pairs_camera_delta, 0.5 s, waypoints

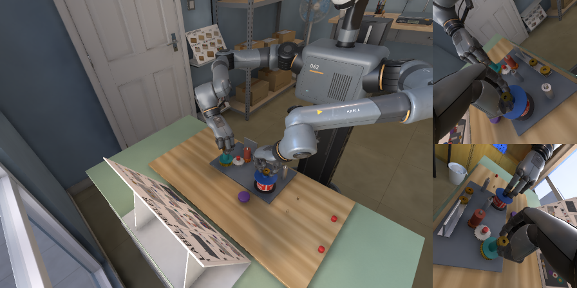R 36 14 857, 6 76 65, 48 55 -69, 18, tips 16 29 123, 25 64 125, 6 63 124, -13 40 61. L 175 91 742, 7 78 63, 62 46 -64, 19, tips 17 -30 123, 25 -65 125, 6 -64 124, -13 -42 57. Base. Camera 662, -6 -77 -64

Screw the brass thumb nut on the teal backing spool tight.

R: position x=+0 y=+1 z=-1 rotation rx=+3.2 ry=+39.9 rz=+33.2 grip=-15 thumb thumb_x=+3 thumb_y=+15 thumb_z=-4 index index_x=-1 index_y=-9 index_z=-2 middle middle_x=+0 middle_y=-7 middle_z=-2 ring ring_x=+0 ring_y=+2 ring_z=-5 | L: position x=-1 y=+0 z=+0 rotation rx=+4.2 ry=+43.7 rz=+35.5 grip=-15 thumb thumb_x=+1 thumb_y=-16 thumb_z=-5 index index_x=-1 index_y=+11 index_z=-3 middle middle_x=+0 middle_y=+6 middle_z=-3 ring ring_x=+0 ring_y=-1 ring_z=+0 | base forward=+0 left=+0 turn_left=+0.0
